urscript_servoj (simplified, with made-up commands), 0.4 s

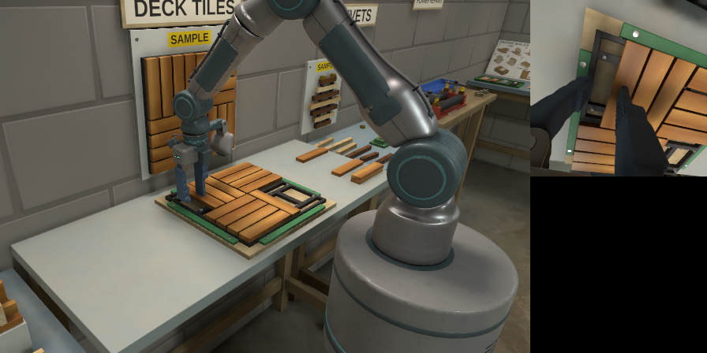R joints -11 40 101 -5 39 -165, 580 90 49, 0 -6 -100, 1 -100 6, 40. Torso joints 196. Base. Camera -194 740 582, 58 -69 -43, -75 -66 5
servoj([-0.1881, 0.6985, 1.7698, -0.0941, 0.6800, -2.8871])
rq_move(141)
set_torso([0.196])
set_base([0.000, 0.000, 0.0000])

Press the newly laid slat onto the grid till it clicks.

servoj([-0.1868, 0.7532, 1.7601, -0.0933, 0.6395, -2.8874])
set_base([0.000, 0.000, -0.0002])
